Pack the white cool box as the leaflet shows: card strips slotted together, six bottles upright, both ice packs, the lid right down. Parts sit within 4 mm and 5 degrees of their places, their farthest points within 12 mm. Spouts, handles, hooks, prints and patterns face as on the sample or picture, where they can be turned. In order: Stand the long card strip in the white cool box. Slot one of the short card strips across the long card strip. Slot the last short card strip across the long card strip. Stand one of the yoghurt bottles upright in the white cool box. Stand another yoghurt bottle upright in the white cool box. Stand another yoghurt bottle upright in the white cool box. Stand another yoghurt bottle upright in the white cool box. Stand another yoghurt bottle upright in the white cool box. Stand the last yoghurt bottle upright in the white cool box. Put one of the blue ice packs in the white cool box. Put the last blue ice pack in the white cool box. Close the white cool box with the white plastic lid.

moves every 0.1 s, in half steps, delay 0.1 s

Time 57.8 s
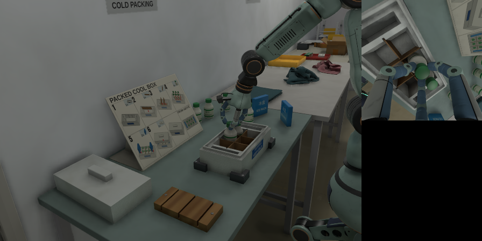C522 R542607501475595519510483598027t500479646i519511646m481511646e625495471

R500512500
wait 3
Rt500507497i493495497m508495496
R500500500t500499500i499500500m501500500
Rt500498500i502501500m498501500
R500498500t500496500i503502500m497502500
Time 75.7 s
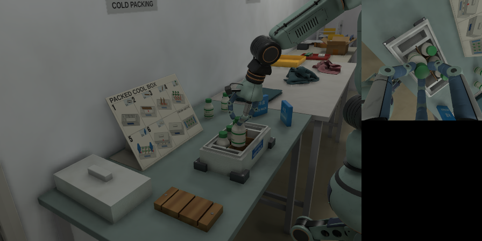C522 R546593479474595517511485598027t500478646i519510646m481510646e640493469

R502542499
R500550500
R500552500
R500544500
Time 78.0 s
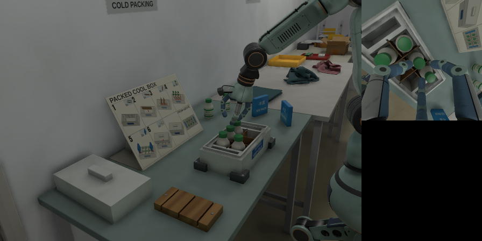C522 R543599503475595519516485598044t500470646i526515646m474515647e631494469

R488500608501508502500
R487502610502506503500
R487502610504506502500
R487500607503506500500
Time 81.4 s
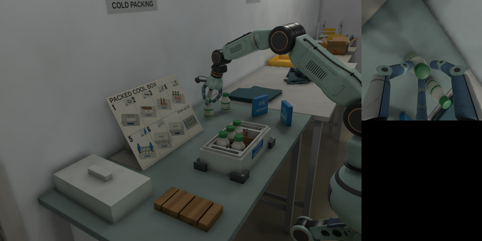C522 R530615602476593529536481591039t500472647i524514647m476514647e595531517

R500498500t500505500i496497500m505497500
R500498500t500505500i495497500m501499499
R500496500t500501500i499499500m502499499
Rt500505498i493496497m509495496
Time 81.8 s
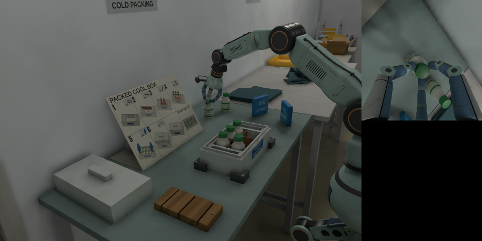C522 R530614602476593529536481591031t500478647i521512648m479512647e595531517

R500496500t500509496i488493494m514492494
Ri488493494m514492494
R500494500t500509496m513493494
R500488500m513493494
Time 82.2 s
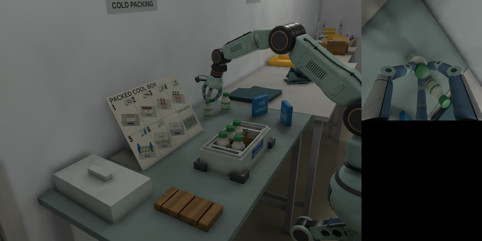C522 R530614602476593529536481591028t500478647i520511646m481511647e595531517

R505480496t500511495i487494494m515492493
R521470477500496500500t500512495i485493493m516491492
R539460456499494498500t500513494i484492492m517490491
R555456440499494498500
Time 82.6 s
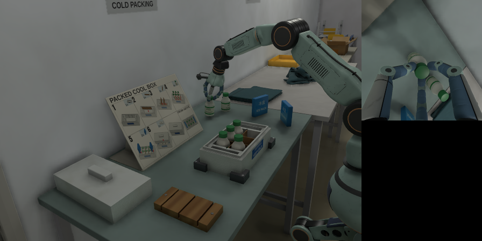C522 R534607597475593528534481592027t500478646i519511646m481511647e599524512

R563462431
R567468426497496500500i485492493
R570470423496494498500
R570472423498494497500
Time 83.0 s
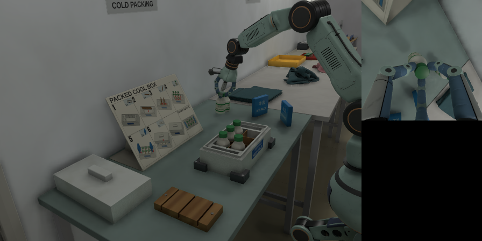C522 R546601584474593527531482593027t500479646i519511646m481511647e607512502

R568474424498494497500
R563474421496494498500
R557472416497494500500
R548470410499494498500
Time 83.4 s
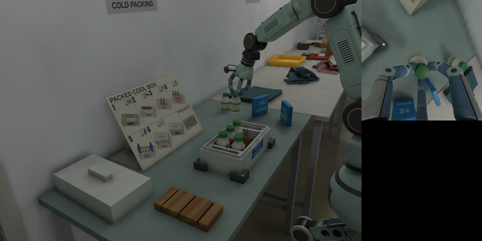C522 R561595567474593525527482595027t500479646i519511646m481511647e618500487

R537470405498494497500
R521472405498494497500
R511472400496494498500
R498470400496494498500
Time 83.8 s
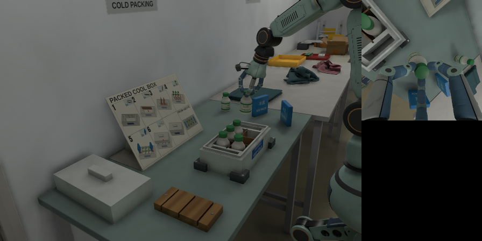C522 R568589546474594523522482596027t500479646i519511646m481511647e630494469

R487470402496494498500
R476472403497494500500
R470474403499494498500
R466476401499494498500
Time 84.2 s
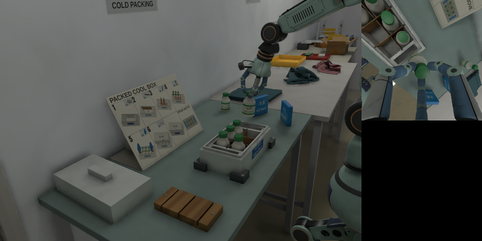C522 R565583525474594521518483597027t500479646i519511646m481511647e642492459

R466480401497494500500
R466490403496494501500
R468504407497494500500
R472526419497494500500
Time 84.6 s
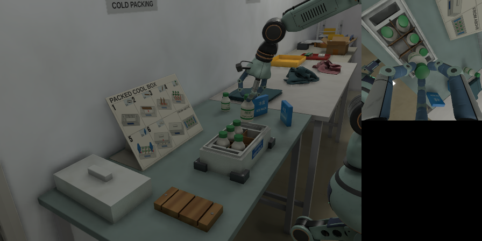C522 R558581501474595519514484598027t500479646i519511646m481511647e652492461

R479542441497494500500
R487542465497494500500
R495530486
R500516497
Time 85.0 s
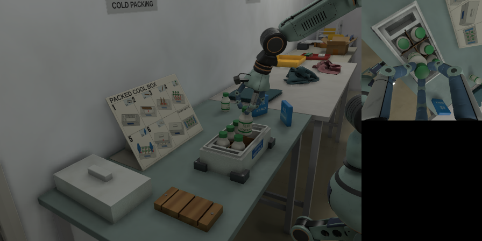C522 R555588492474595518510485598027t500479646i519511646m481511647e649492465

hold
hold
hold
R498508501499500498500
R497518500499500496500
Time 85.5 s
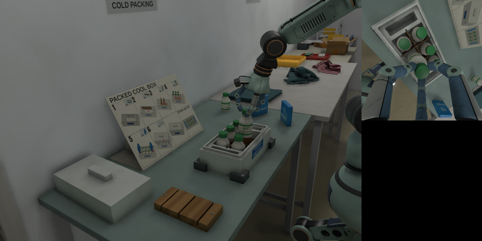C522 R555590492474595517510485598027t500479646i519511646m481511647e648492465

R497528500499500496500
R497532500
R500542500
R500550500
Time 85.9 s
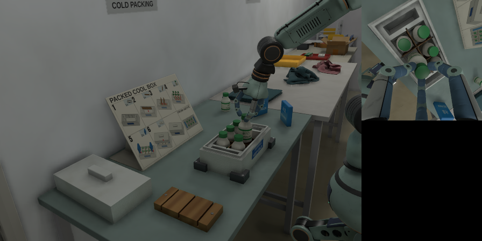C522 R554596492476596517510485598027t500479646i519511646m481511647e644492466

R500550500
R500546500
R502534499
R502522499
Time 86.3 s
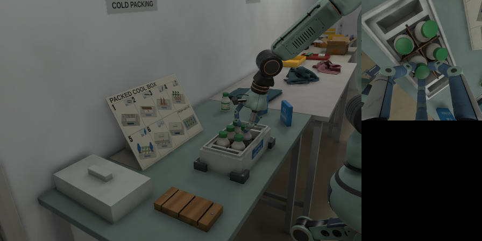C522 R554607492476596517510485598027t500479646i519511646m481511647e637493468

R500510500500500500500
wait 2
Rt500506497i493496497m509495496
Rt500499500i499500500m501500500
Rt500498500i502501500m498501500
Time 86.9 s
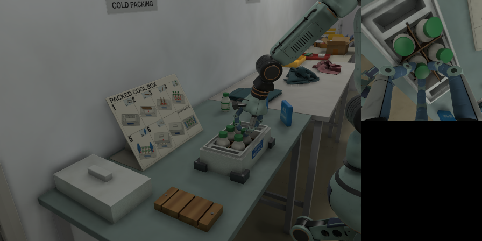C522 R554610492476596517510485598029t500477646i520511646m480511647e634493468

R500496500t500497500i503502500m496502500
R500488500t500494500i506504500m494504500
R501478504t500494500i505503500
R500464520500504500500t500496500i503502500
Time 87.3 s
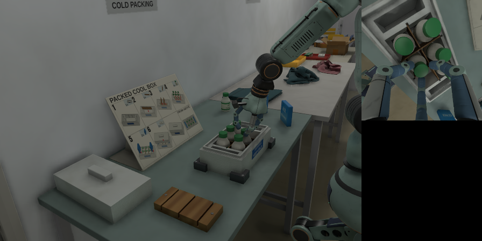C522 R554608492476596517510485598039t500472646i524513646m476514647e635493468

R500454540502508499500t500499500
R501464569503510500500
R502482593501512502500
R501492606501512502500
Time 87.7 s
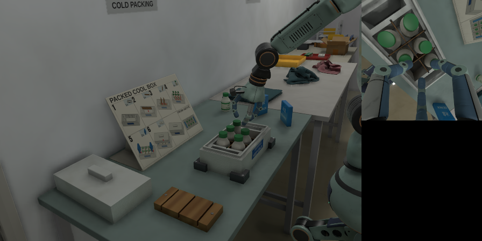C522 R554600504477595519515485598044t500470646i526515646m474515647e638492466

R501496609503512500500
R501498609504512502500
R500500604504512502500
R503500608503512500500
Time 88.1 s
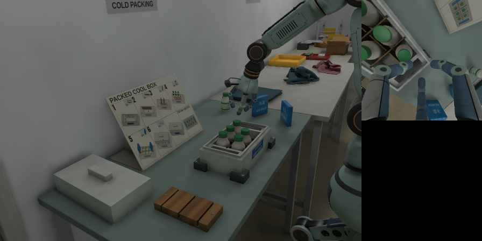C522 R554599530478595522525484595044t500470646i526515646m474515647e628494471

R503502608503512500500
R503502608504512502500
R501502606504512502500
R501502606503512500500
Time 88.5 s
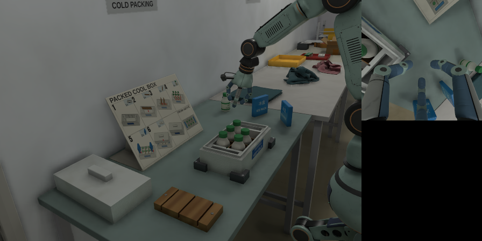C522 R555599550479595524532484593044t500470646i526515646m474515647e621497478

R501502609503512500500
R501500606504512502500
R503500605504512502500
R501500606504510502500
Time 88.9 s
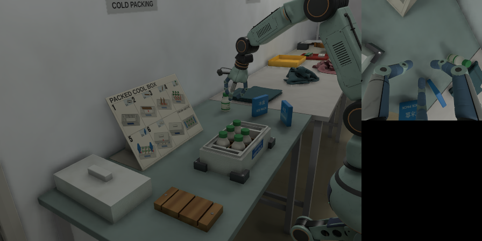C522 R555599577480594527542483589044t500470646i526515646m474515647e613505494

R500502604502510503500
R501502606502512503500
R501502609504512502500
R500504607503512500500
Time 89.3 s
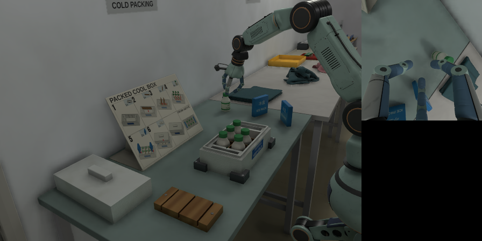C522 R555600597481594529548483586044t500470646i526515646m474515647e609512505

R501506606503512500500
R501512596504512502500
R500516584504510502500
R499520553504508502500
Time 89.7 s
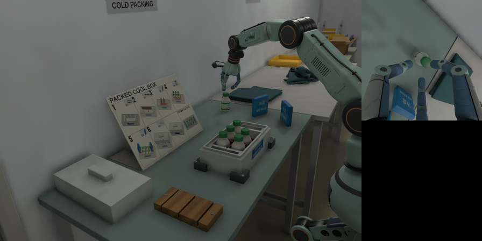C522 R555602619483593532556482581044t500470646i526515646m474515647e606527520

R500520527
R500510510
hold
hold
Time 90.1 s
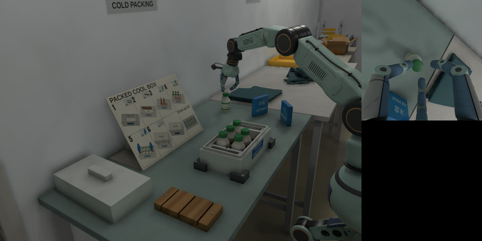C522 R555605625483593534558482579044t500470646i526515646m474515647e605535526

hold
R499508498500502500500t500502500i498499500m504498499
R500520497t500506499i493496498m509495497
R502532499t500502500i498499500m504498499
R502538499i501501501m499501501
